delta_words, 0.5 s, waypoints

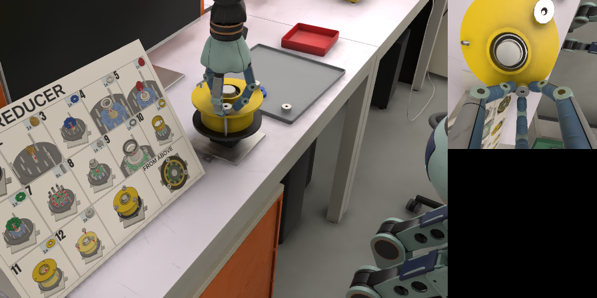R 3 515 805, -1 100 0, 64 0 -76, 25, tips 0 -21 146, 17 11 146, -18 9 146. Base. Camera 657, 0 61 79, 100 0 0

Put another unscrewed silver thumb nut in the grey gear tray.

R right 0 cw 64 open 3t500499500i502500500m499502500 B500500500
